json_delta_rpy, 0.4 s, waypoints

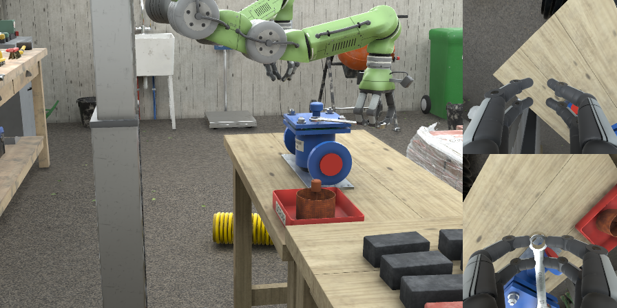R 520 -149 968, -5 -4 -100, -74 -67 7, 18, tips 20 -19 130, 18 16 129, -18 12 130, -18 -14 129. L 408 420 1019, 0 0 -100, 74 -67 0, 22, tips 18 19 147, 18 -19 147, -18 -19 146, -18 19 146. Base. Camera -35 -1601 1315, 13 96 -26, 99 -14 -1

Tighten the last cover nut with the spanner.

{"right": {"position": {"x": -12.4, "y": 5.0, "z": 1.2}, "rotation": {"roll": 0.0, "pitch": 0.1, "yaw": 0.5}, "grip": 0.03, "thumb": {"thumb_x": -0.7, "thumb_y": 16.9, "thumb_z": -9.9}, "index": {"index_x": 0.0, "index_y": -23.3, "index_z": -15.3}, "middle": {"middle_x": 0.0, "middle_y": -22.3, "middle_z": -18.0}, "ring": {"ring_x": 0.0, "ring_y": 24.7, "ring_z": -16.5}}, "left": {"position": {"x": 0.0, "y": 0.2, "z": -0.1}, "rotation": {"roll": 0.0, "pitch": 0.1, "yaw": 0.0}, "thumb": {"thumb_x": 0.3, "thumb_y": -0.5, "thumb_z": 0.1}, "index": {"index_x": 0.0, "index_y": 0.1, "index_z": -0.4}, "middle": {"middle_x": 0.0, "middle_y": 0.2, "middle_z": 0.3}, "ring": {"ring_x": 0.0, "ring_y": 0.1, "ring_z": 0.5}}, "base": {"forward": 0.1, "left": 0.2, "turn_left": 0.0}}
